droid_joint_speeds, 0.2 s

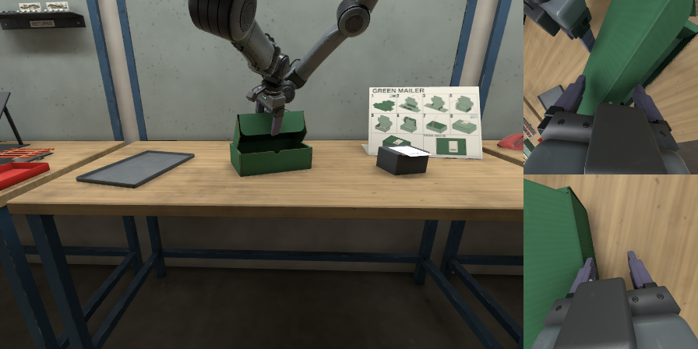R joints 36 14 -49 29 -42 -6 5, 541 -154 72, 23 44 -87, 89 -45 0, 60. L joints 18 9 -64 82 -10 -61 -23, 412 -71 163, 38 -19 -91, -91 11 -40, 88. Torso joints 761. Base. Camera -277 594 323, 69 -64 -34, -68 -73 -2

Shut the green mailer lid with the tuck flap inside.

[0.00, 0.01, 0.00, 0.01, 0.00, 0.00, 0.00, 0.36, -0.06, -0.39, 0.53, -0.44, -0.62, -0.32, -0.05, 0.09, 0.000, 0.000, 0.000, 0.00]
